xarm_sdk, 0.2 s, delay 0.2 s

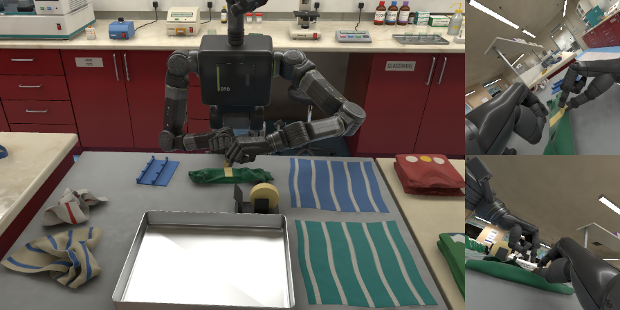R 491 -9 846, 93 13 -35, 37 -18 91, 0, tips 14 41 125, 17 53 126, 6 45 63, -10 43 56, -22 42 51. L 540 8 860, 10 -57 -82, -15 80 -58, 0, tips 21 -44 80, 17 -48 125, 6 -44 74, -10 -40 66, -22 -39 59. Base. Camera 1603 67 1520, -86 -5 -51, -5 100 0
right.set_servo_cartesian([491.5, -8.7, 845.6, 111.0, -12.6, 93.0])
right.set_gripper_position(0)
right.move_thumb(14.2, 41.2, 125.0)
right.move_index(16.6, 52.9, 126.0)
right.move_middle(6.5, 44.7, 62.7)
right.move_ring(-10.0, 43.0, 55.9)
right.move_little(-21.9, 41.9, 50.7)
left.set_servo_cartesian([539.8, 8.1, 860.1, -144.8, -0.3, -169.9])
left.set_gripper_position(0)
left.move_thumb(21.0, -44.1, 80.2)
left.move_index(17.2, -48.0, 124.6)
left.move_middle(6.0, -43.6, 74.1)
left.move_ring(-9.6, -39.9, 66.2)
left.move_little(-22.3, -38.6, 59.5)
base.move(0.0, 0.0, 0.0)

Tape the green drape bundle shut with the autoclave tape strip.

right.set_servo_cartesian([489.8, -9.2, 844.4, 110.5, -12.4, 93.1])
right.move_thumb(16.7, 56.7, 119.3)
right.move_index(19.1, 37.8, 120.3)
right.move_middle(6.5, 44.7, 62.6)
right.move_ring(-10.1, 43.2, 55.8)
right.move_little(-21.3, 41.4, 51.2)
left.set_servo_cartesian([540.0, 6.0, 857.9, -144.8, -0.3, -169.9])
left.move_thumb(20.8, -44.6, 80.7)
left.move_index(16.7, -48.6, 124.8)
left.move_middle(6.0, -43.4, 74.6)
left.move_ring(-10.1, -40.1, 66.8)
left.move_little(-22.2, -38.6, 59.4)
base.move(-0.3, 0.0, 0.0)
